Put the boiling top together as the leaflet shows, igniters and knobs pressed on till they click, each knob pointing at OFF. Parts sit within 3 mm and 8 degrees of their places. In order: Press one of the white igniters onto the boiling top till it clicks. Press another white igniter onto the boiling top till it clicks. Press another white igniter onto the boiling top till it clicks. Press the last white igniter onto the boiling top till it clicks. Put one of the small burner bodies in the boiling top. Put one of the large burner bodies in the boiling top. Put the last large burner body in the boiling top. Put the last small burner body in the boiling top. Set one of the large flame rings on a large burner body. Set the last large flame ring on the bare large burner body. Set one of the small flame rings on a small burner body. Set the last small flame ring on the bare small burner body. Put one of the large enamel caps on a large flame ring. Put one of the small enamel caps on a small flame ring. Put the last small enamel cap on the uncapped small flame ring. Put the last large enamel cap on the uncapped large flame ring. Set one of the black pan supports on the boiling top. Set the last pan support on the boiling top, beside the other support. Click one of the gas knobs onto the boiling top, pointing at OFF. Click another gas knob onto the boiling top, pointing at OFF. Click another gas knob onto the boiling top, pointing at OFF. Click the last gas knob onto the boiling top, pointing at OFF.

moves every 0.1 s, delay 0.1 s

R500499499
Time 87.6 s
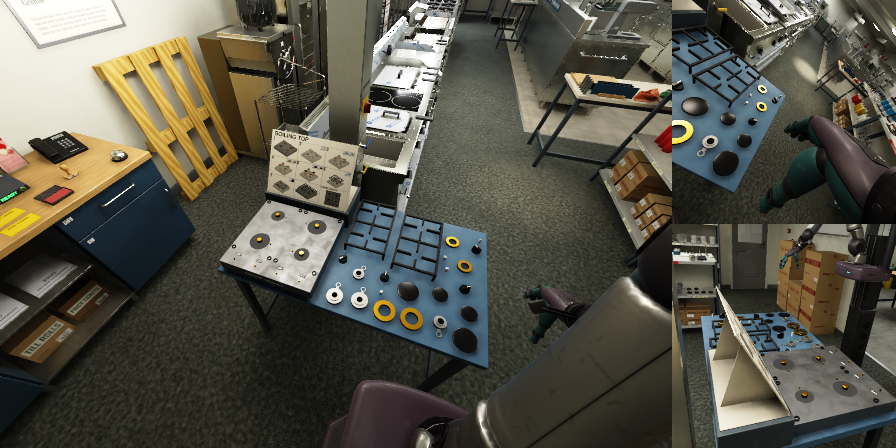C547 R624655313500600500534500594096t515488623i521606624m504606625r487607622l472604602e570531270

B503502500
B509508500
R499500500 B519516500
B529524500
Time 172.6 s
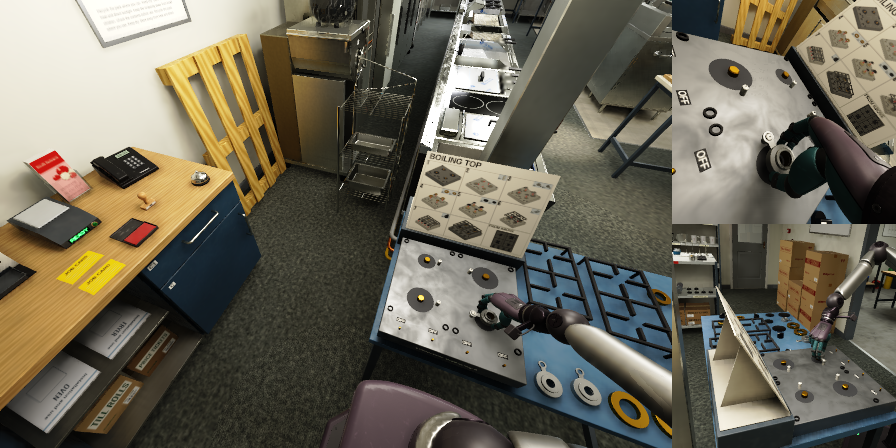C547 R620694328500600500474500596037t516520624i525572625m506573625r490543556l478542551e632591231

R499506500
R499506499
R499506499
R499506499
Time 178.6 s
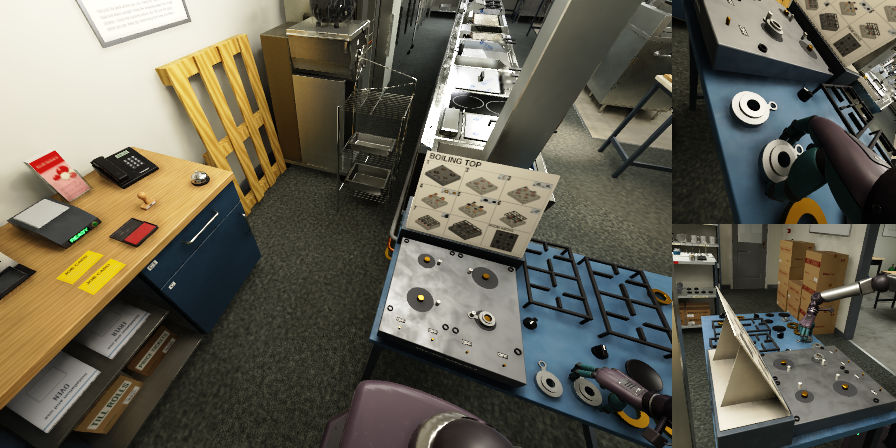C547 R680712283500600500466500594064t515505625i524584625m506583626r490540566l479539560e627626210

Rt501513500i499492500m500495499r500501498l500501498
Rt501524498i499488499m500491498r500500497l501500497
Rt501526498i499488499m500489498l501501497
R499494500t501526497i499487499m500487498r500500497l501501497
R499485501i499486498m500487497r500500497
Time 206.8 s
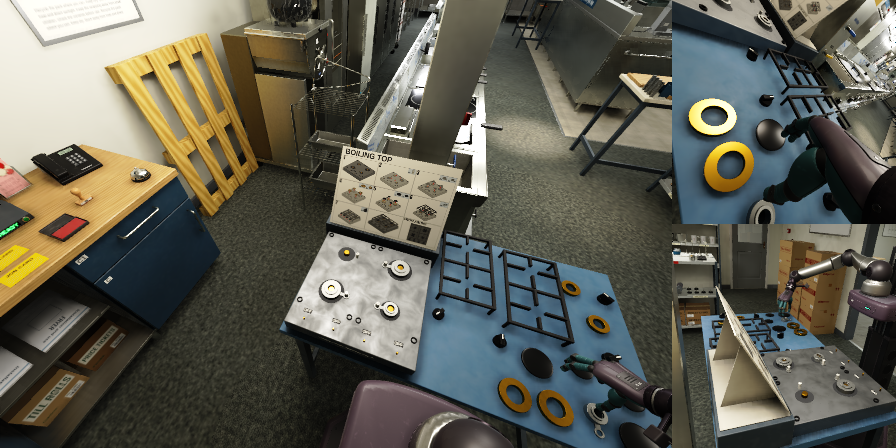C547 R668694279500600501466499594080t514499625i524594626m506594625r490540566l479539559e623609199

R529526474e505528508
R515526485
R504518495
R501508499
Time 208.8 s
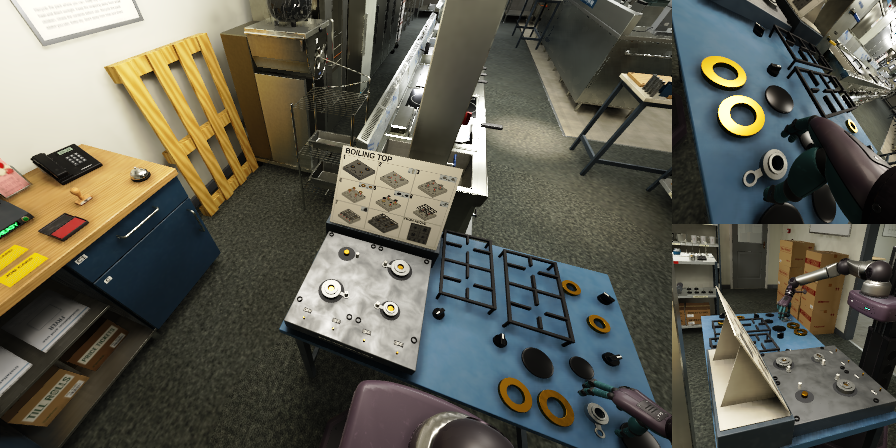C547 R679708270500600500466500594080t514499625i524594626m506594625r490540566l479539559e624620202

R499509500
hold
hold
R499500500
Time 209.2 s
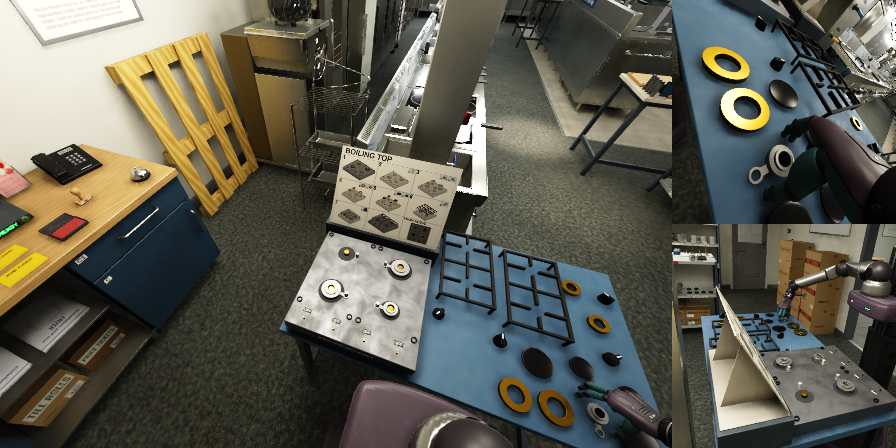C547 R679712270500600500466500594080t514499625i524594626m506594625r490540566l479539559e624622203

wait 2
Rt501504500i500496500m500495500
hold
Ri500496500m500495500
Rt500503500i500496500m500495500
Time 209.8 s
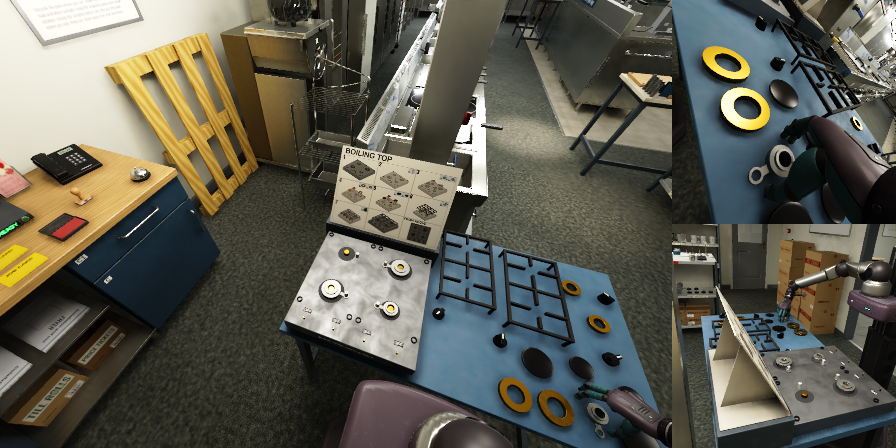C547 R679712270500600500466500594072t515503625i524590626m506590625r490540566l479539559e624622203

Rt500504500i500496500m500495500
Ri500496500m500495500
Rt500504500i500496500m500495500
Rt500503500i500496500m500495500
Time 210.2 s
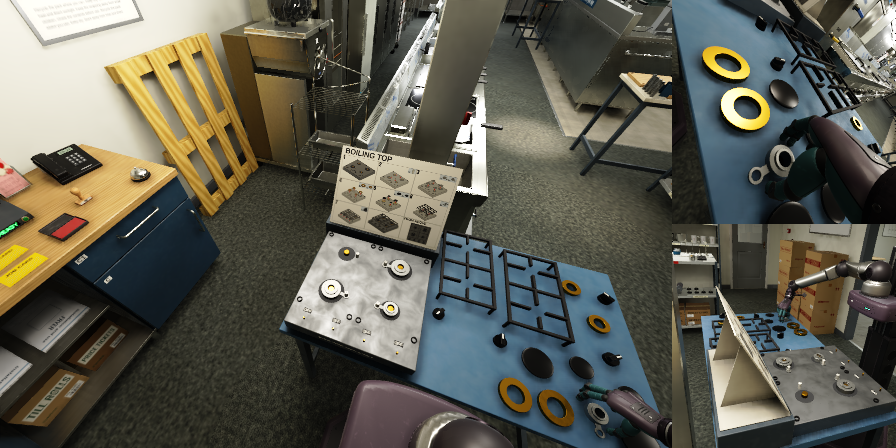C547 R679712270500600500466500594062t515507625i524585626m506584625r490540566l479539559e624622203

Rt500504500i500496500m500495500
Ri500496500m500495500
Rt500504500i500495500m500495500
Rt500504500i500495500m500495500
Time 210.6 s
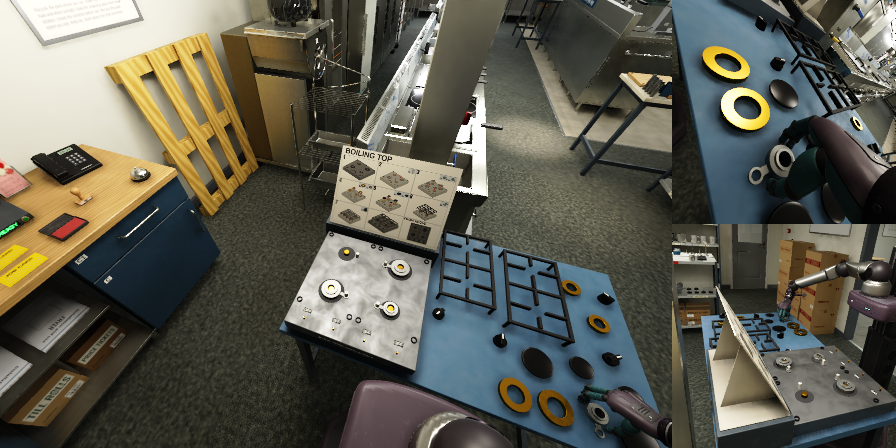C547 R679712270500600500466500594053t515511625i524580626m506577625r490540566l479539559e624622203

Rt500504500i500495500m500495500
Rt500504500i500494500m500495500
Rt500504500i500494500m500495500
Rt500505500i500494500m500495500
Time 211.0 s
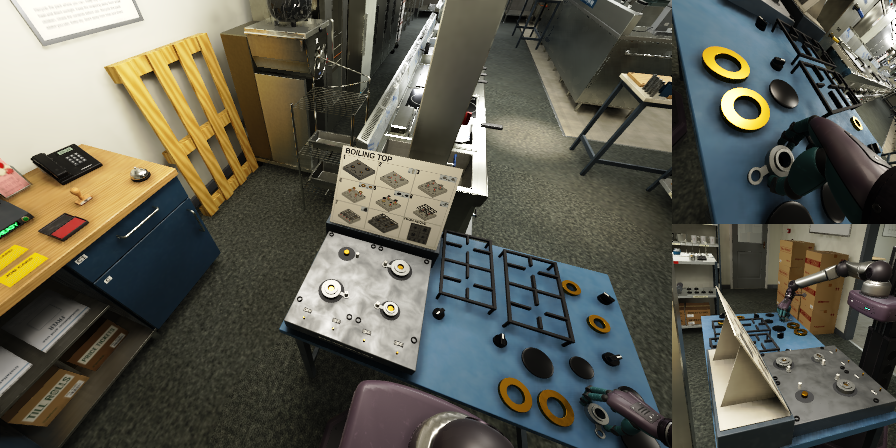C547 R679712270500600500466500594043t515515625i524573626m506572626r490540566l479539559e624622203

Rt500500499i500494500m501500500
Rt500502499i500498499m500498499
Rt500512499i499496499m500494498r500501499l500500499
Rt501522497i499493498m500491497r500500497l501500497
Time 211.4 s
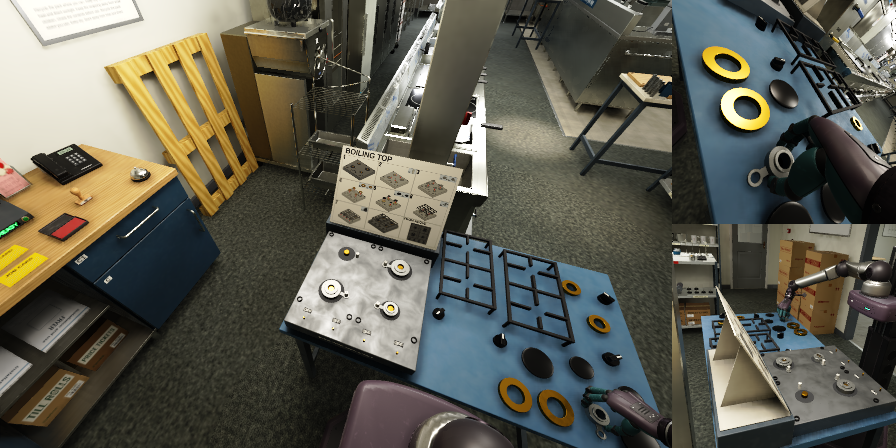C547 R679712270500600500466500594041t515515624i524570625m506570625r490540566l479539559e624622203

R499494500t501520497
R499484501i499491498m500490497r500500497l501501497
R495469503500499500500t501519496i499490498r500500497l501501497
R488455508m499489497r500500497e497471490
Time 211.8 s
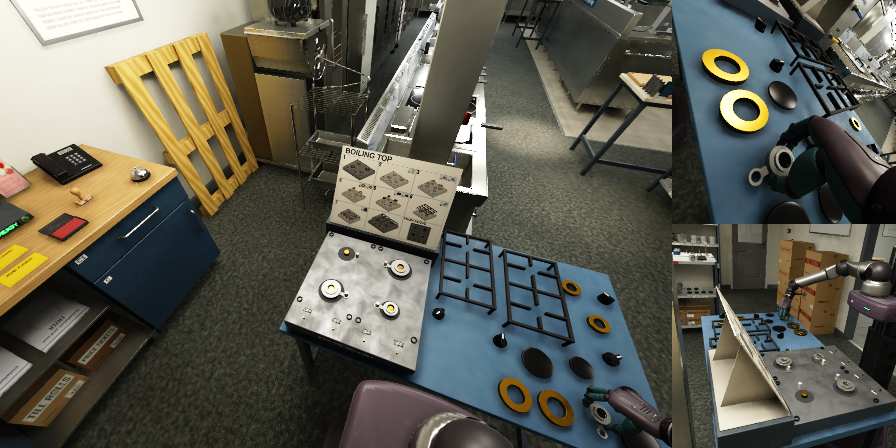C547 R678708270500600500466500594039t515517624i524570625m507570625r490540562l479540555e624619202

R477448515500497500500t502521496r500500497l500500498
R466449524500495500500t502523495i498489497m499488496r500501497l500500498
R457456531500491500500t502526494i498488497m500487495l500500498
R451465536500488500500r500501498l500501498e498472500
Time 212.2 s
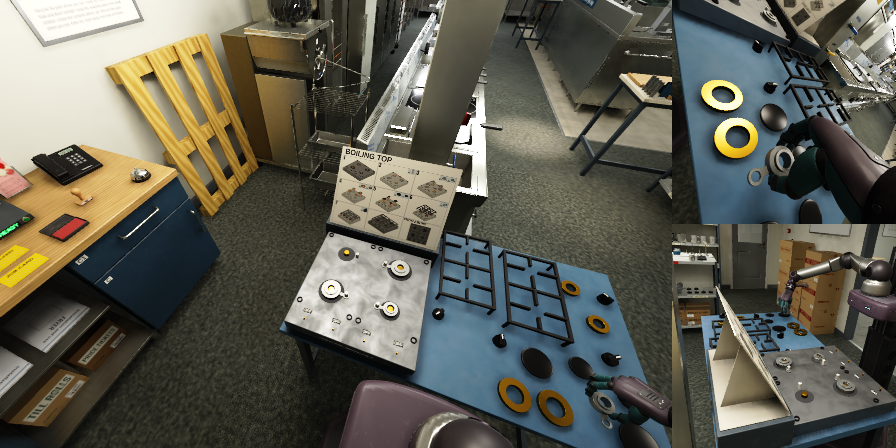C547 R669692277500600500461500592038t515517624i524569625m506570625r490541558l479540553e622607199

R446474539500486500500r500501498e501480505
R444481541500485500500e504485510
R443485542500484500500e507488515
R442489542500483500500r499501499l500501499
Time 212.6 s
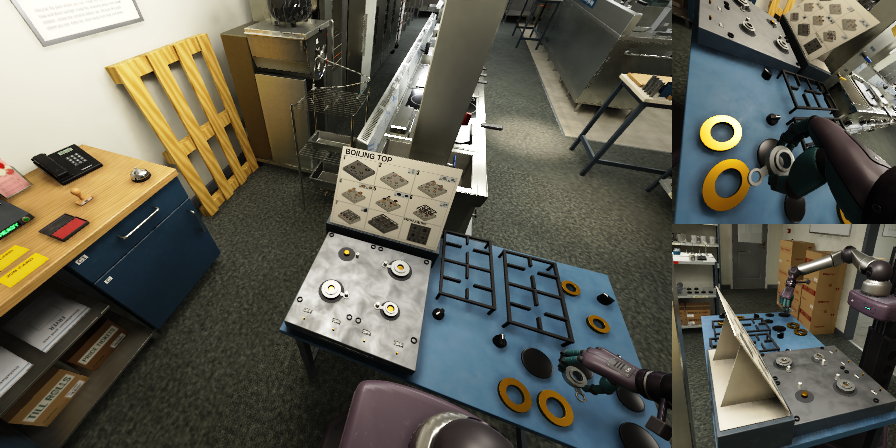C547 R651684290501600500446500584038t515517624i524569625m506570625r490541557l479541551e623600201

R442492542500483501500
R442495542500483501500
R442497542500483500500
R441498542500483500500e514499535
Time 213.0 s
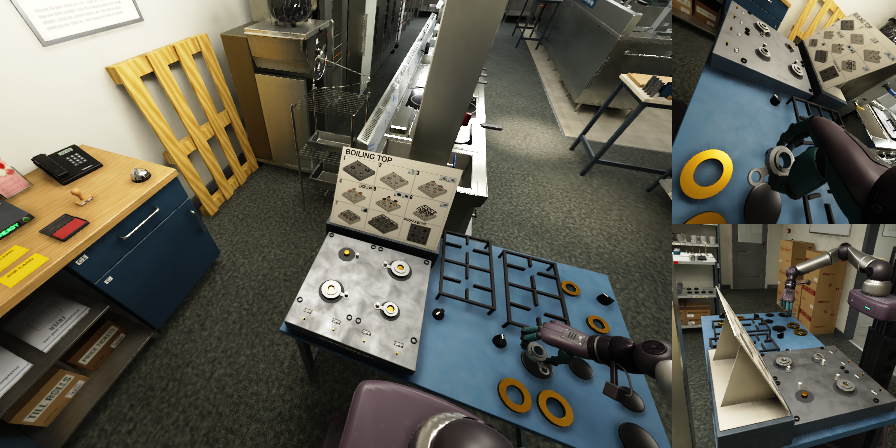C547 R632683304500600500430500572038t515517624i524569625m506570625r490542556l478542551e627597210

R441499542501483500500
R441499542501483501500
R442499542501483500500
R442499542500483500500
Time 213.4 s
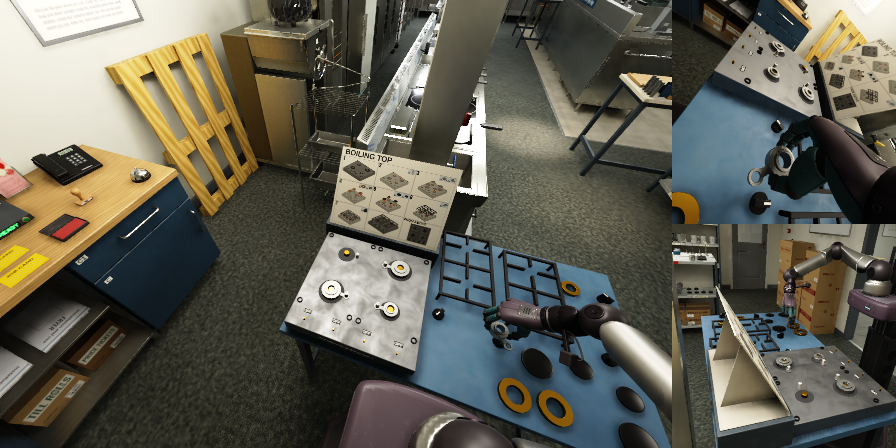C547 R612683319500600500417500556038t515517624i524569625m506570625r490542556l478542551e632597225

R441499541500483500500e508502558
R441499541500483500500e506507558
R441499542501484500500
R442499542501484500500
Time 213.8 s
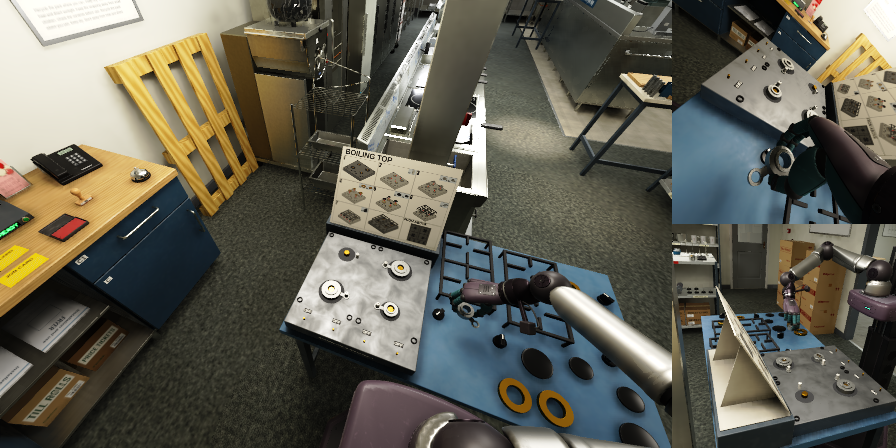C547 R592682333500600500408500539038t515517624i524569625m506570625r490542556l478542551e634599245

R442499541500483500500
R442499541500483500500
R442499541500483500500e484509568
R442499542501483500500e479513568
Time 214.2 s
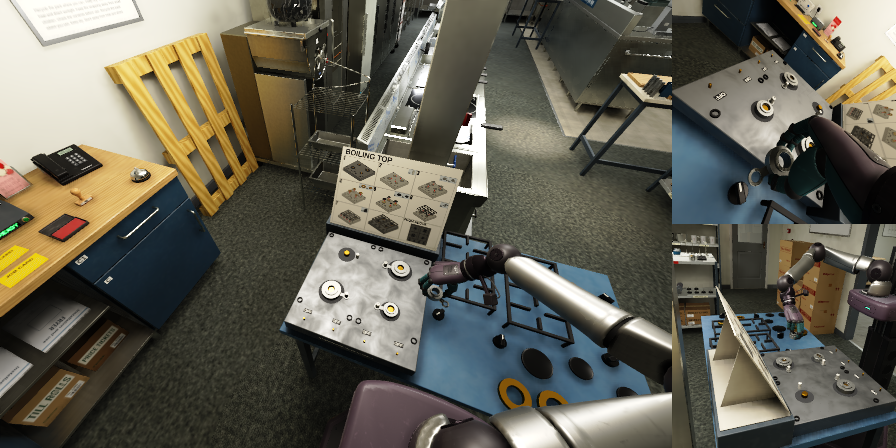C547 R571682348500600500402500517038t515517624i524569625m506570625r490542556l478542551e631600268

R441499541501483500500e474513567
R441499541501483500500e469514566
R442499541500484500500
R442500542500484500500
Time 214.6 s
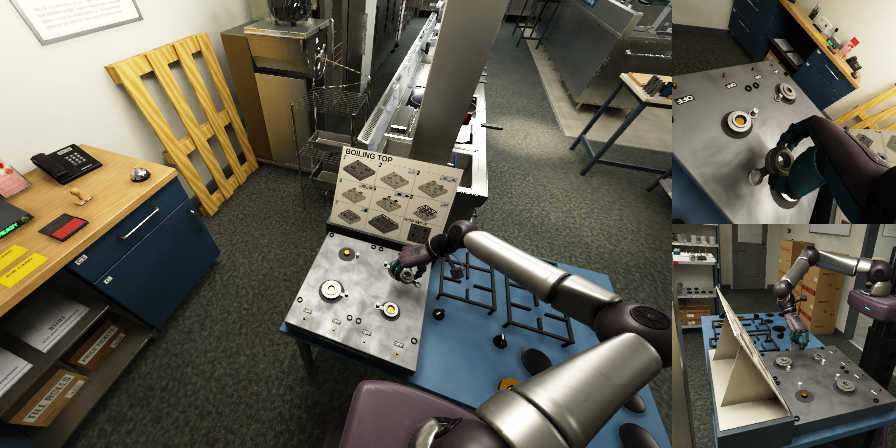C547 R554682361500600500400500500038t515517624i524569625m506570625r490542556l478542551e621605290

R442500542500484500500
R442500541501484500500
R443500541501485500500e442515553
R443501540501487500500e437517550
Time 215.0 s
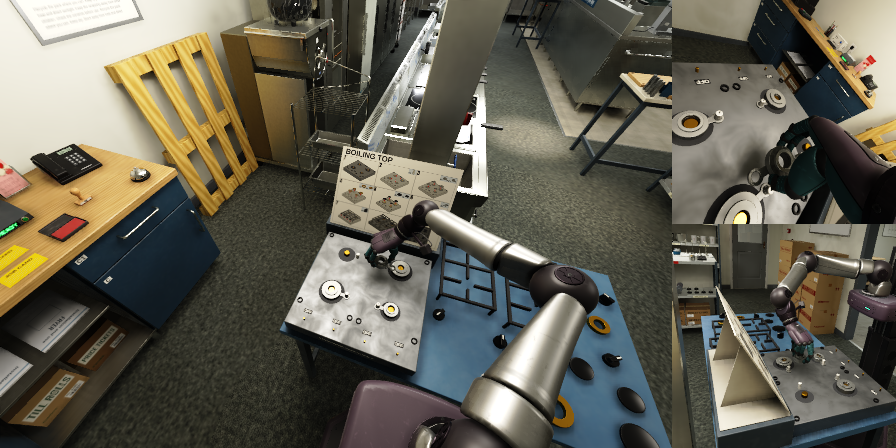C547 R534683375500600500402500481038t515517624i524569625m506570625r490542556l478542551e603608310

R443503540500489500500
R444505539500492500500
R454509533
R469514522501498500500
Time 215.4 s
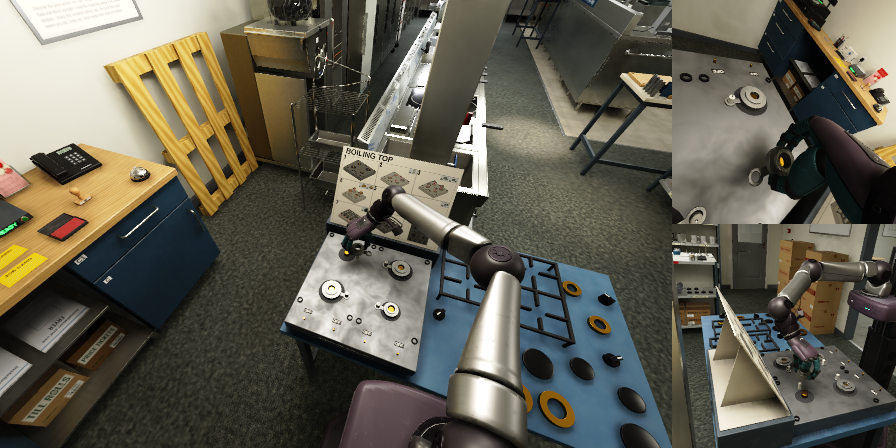C547 R515684388500600499404500471038t515517624i524569625m506570625r490542556l478542551e580614324

R484514511
hold
R499503500
R500500499
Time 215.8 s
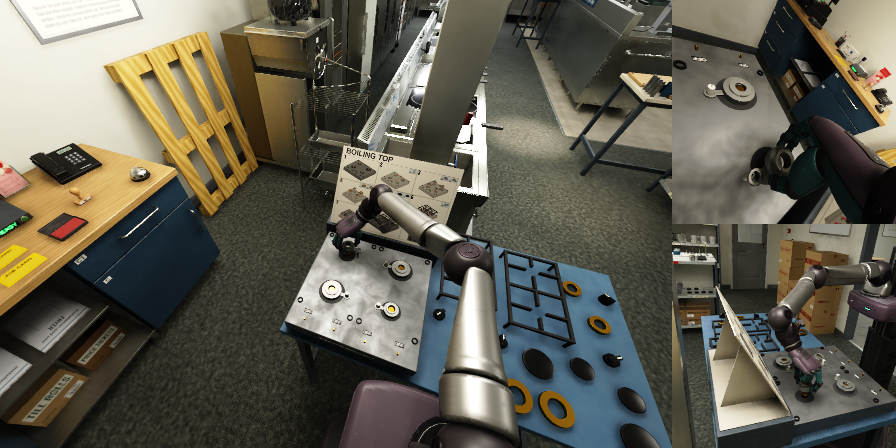C547 R511688391500600500405500470038t515517624i524569625m506570625r490542556l478542551e574617326

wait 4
R501498498
R502498498
hold
hold
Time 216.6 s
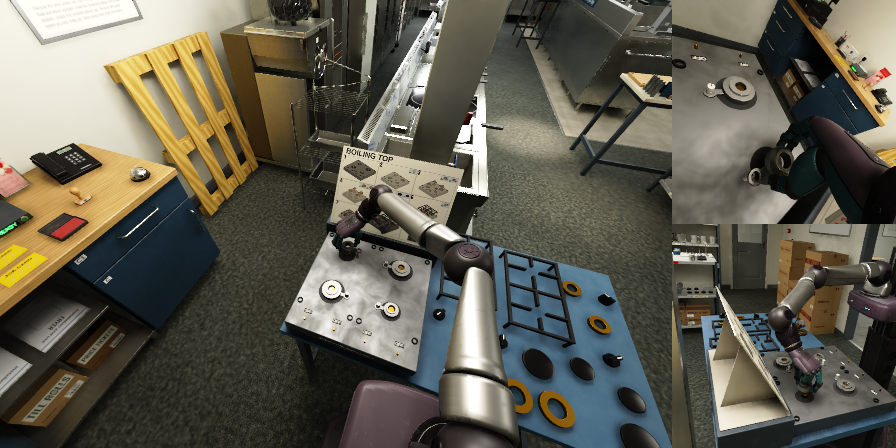C547 R511688391500600500405500470038t515517624i524569625m506570625r490542556l478542551e574617326

hold
R500501497
R500503496500501500500
R499505496
R500505497
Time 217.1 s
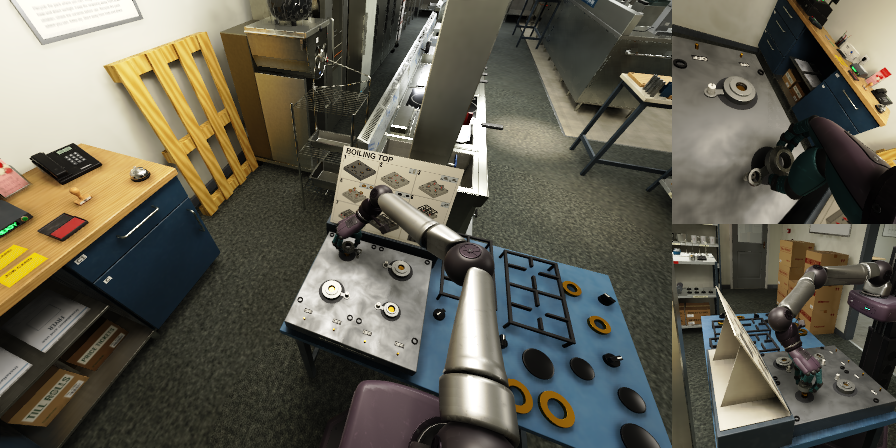C547 R511689391500600500404500471038t515517624i524569625m506570625r490542556l478542551e575617325

hold
hold
hold
hold
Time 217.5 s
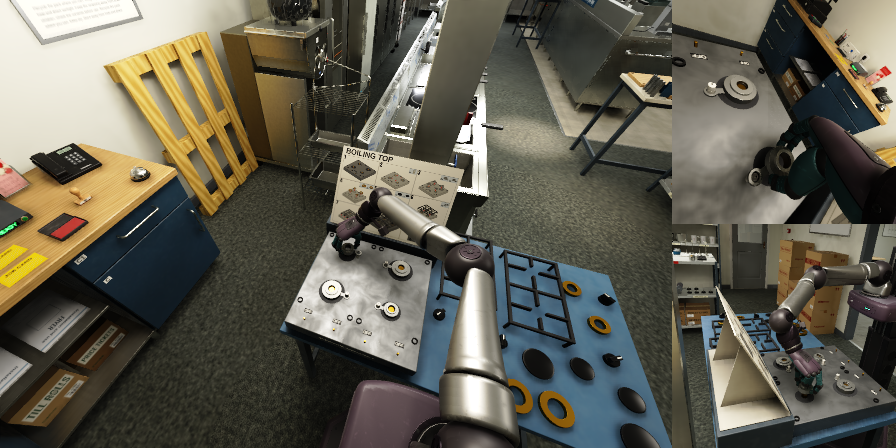C547 R511690391500600500404500471038t515517624i524569625m506570625r490542556l478542551e575617325

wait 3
R500499499
hold
R499501499
R500503499
R500505499
R500505498
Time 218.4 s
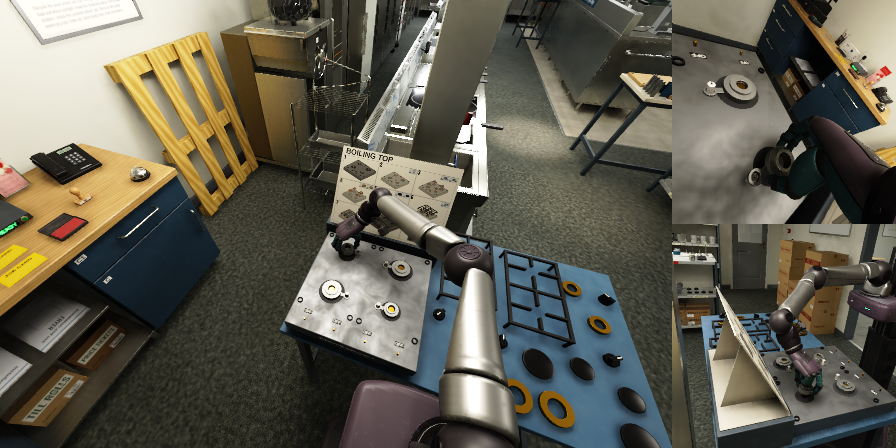C547 R511691391500600500404500471038t515517624i524569625m506570625r490542556l478542551e574618326

R500506498
R500506498
R501506499
R501505499
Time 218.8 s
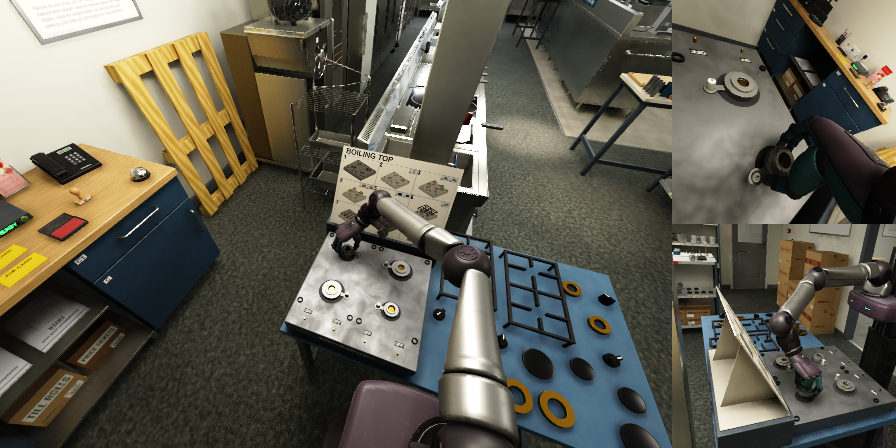C547 R511693391500600500404500471038t515517624i524569625m506570625r490542556l478542551e574619326

R501505499
R500505498
R500506498t503526494r500501500
R500506498
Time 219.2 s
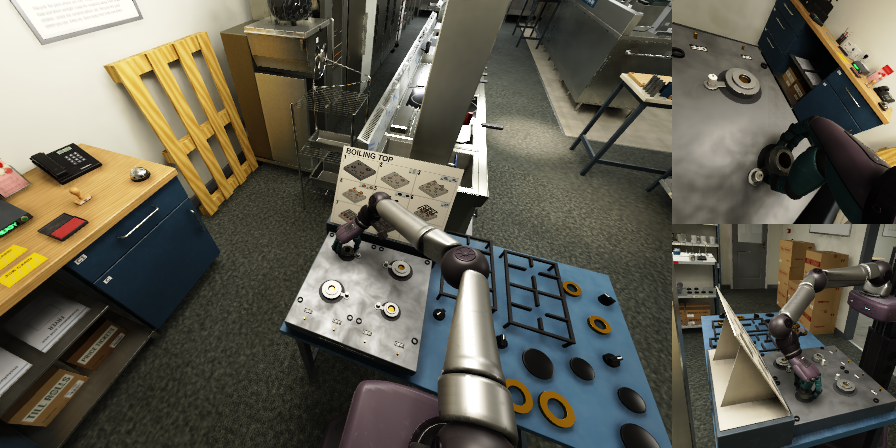C547 R511696391500600500404500471038t515517624i524569625m506570625r490542556l478542551e573620326

R501504499
R501502499
hold
hold
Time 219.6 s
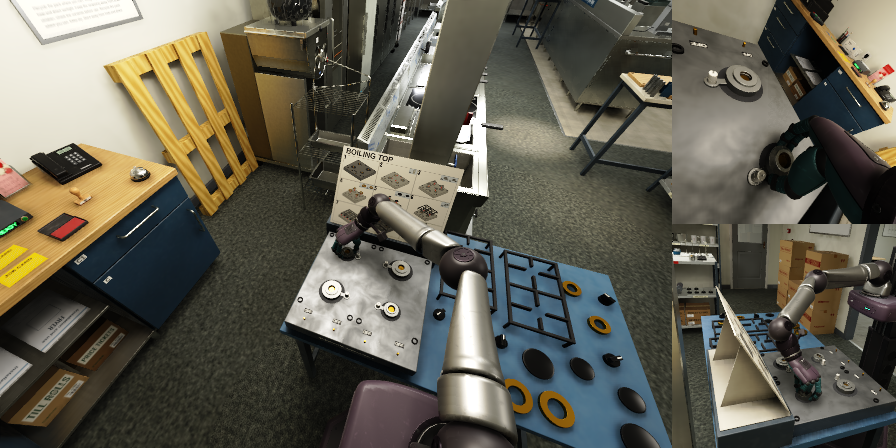C547 R511697391500600500404500471038t516517624i524569625m506570625r490543556l478542551e573621326

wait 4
Rt501513498i499494499m500494498
Rt499500500i500499500m500499500
R500499498t500498500i500502500m500502500
R501498498t500496500i500504500m500504500
R503491497t500492500i500514500m500513500r500499502l500499501e506499497
R507482493t500480499i500526499m500525499r500500504l501498505
R519476481500501500500t500480500i499525500m500527500r500499504l500499504
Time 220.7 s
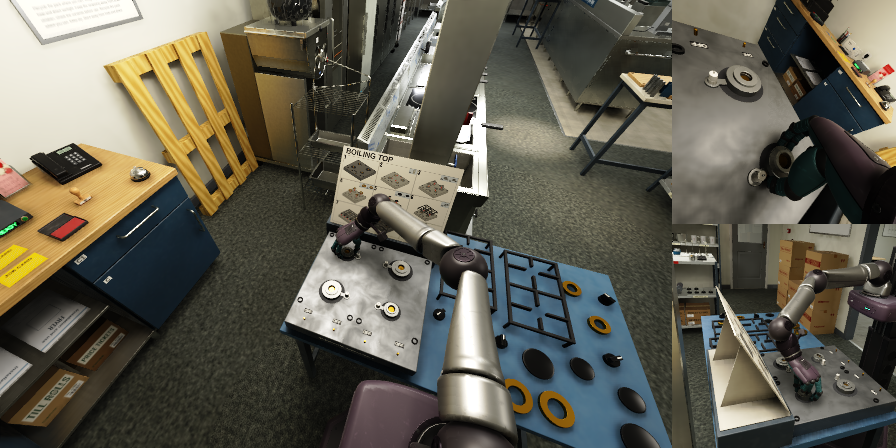C547 R511696390500600500404500471055t516509625i524579626m506580626r490542557l478541551e575621325

R532476469500503500500r500497504l501498504
R544481458500506500500r500498504l500499504
R549486453500510501500t500499500i500502500m500501500r500499505l501499504
R550490450500514501500r500501503e569482452
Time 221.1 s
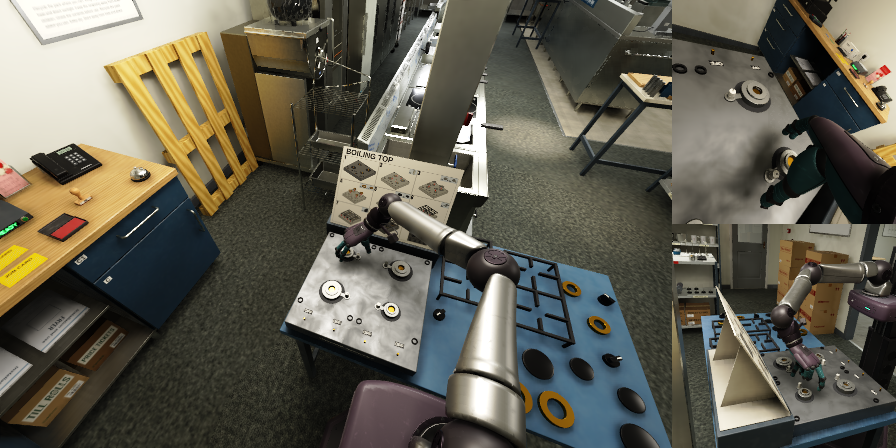C547 R522689381501600500403501475095t516492624i523600626m506602625r490540563l478539557e595613316

R551493450500517500500r500500502e564482447
R551495449500518500500e559483442
R551496449499518500500l500500501e553483438
R551497450499519501500
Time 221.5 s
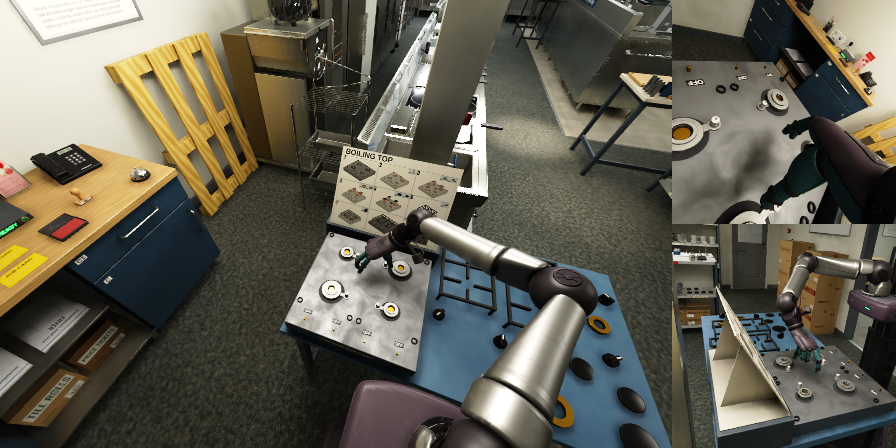C547 R539687364501600501400501494096t515491624i523602625m506602626r490540566l479539559e616607298

R551498450499519500500
R550499450500519500500
R550500450500519500500
R550500450500519500500e524486426
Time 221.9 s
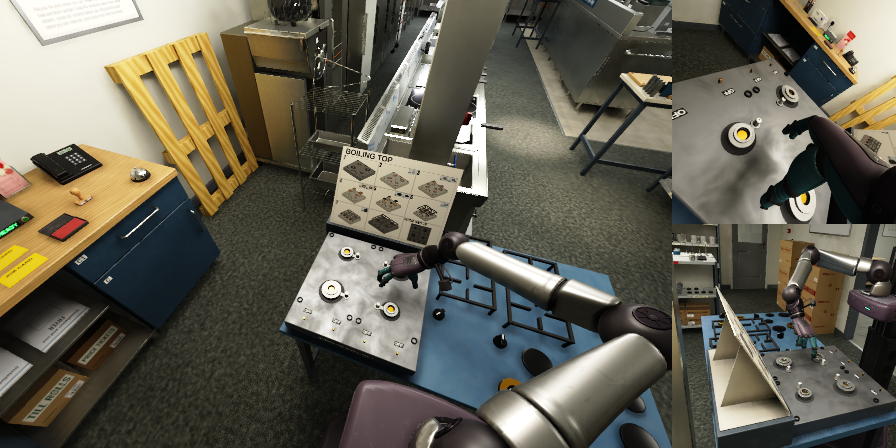C547 R556686348500600500401500517096t515491624i523602625m506602626r490540566l479539560e628600275

R551499450499519500500e518487425
R551499450500518500500
R551499451500519500500
R550500451500519500500
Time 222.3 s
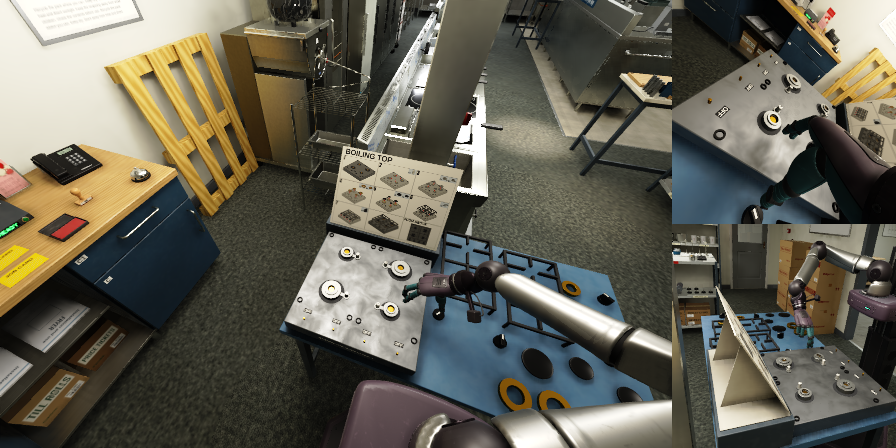C547 R574686332500600501407500538096t515491624i523602625m506602626r490540566l479539560e633596249

R550500451499519500500
R550501451499519500500
R550502450499519500500e485497427
R550503450500519500500
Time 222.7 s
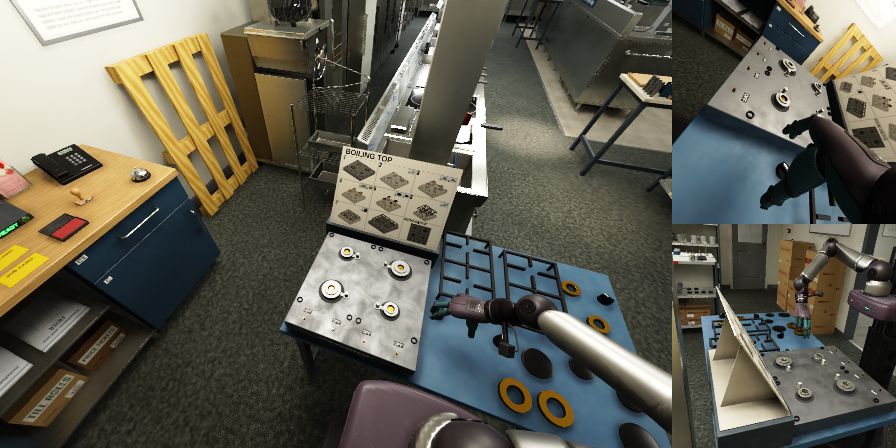C547 R591687316500600500418500558096t515491624i523602625m506602626r490540566l479539560e631592224

R549505450500518500500
R550507451500519500500
R550510452500519500500
R549514453500518500500
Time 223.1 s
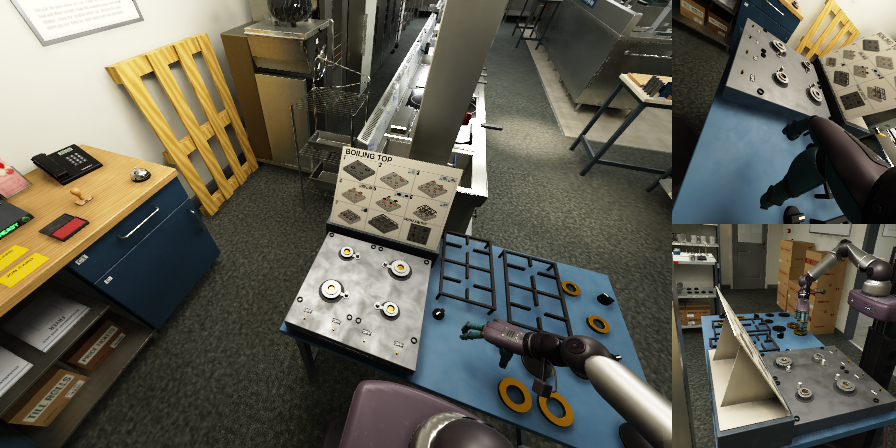C547 R608688300500600501433499574096t515491624i523602625m506602626r490540566l479539560e623593203

R547519454499515499500e478514460
R542527458499512500500e484520471
R536535464499509500500e492518484
R524537477e500516496
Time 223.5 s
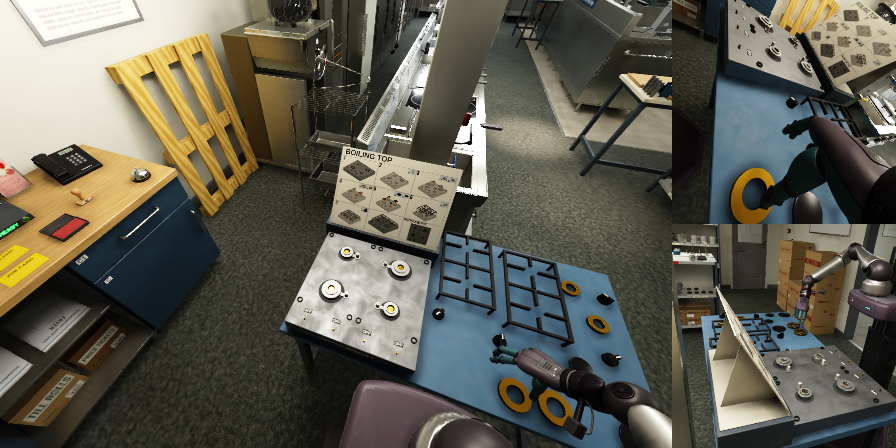C547 R624696285500600500447499585096t515491624i523602625m506602626r490540566l479539560e617599191

R512533488
R503521497
R500510500500500499500
hold
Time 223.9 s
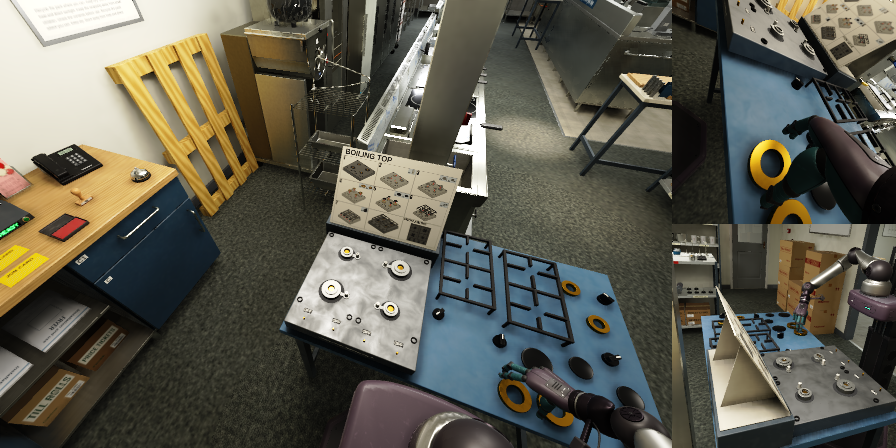C547 R629706280499600500450499587096t515491624i523602625m506602626r490540566l479539560e618603192

R499500500
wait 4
R498500501
R498500502
hold
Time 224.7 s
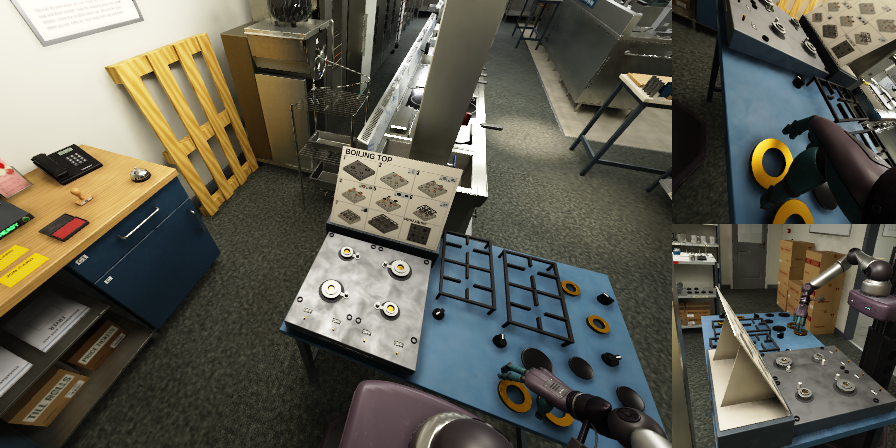C547 R629706280500600500450500587096t515491624i523602625m506602626r490540566l479539560e618603192

hold
hold
R500505500
R500511501
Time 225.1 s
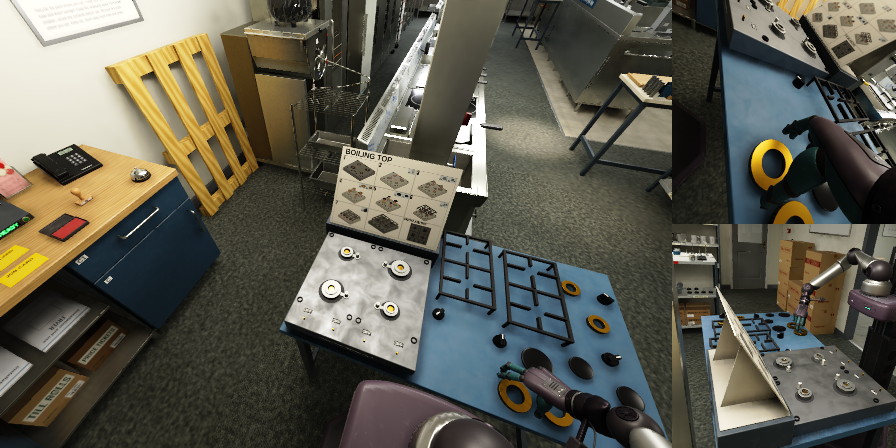C547 R629706280500600500450500587096t515491624i523602625m506602626r490540566l479539560e618604192

R500516501
R499517502
R499512501
hold
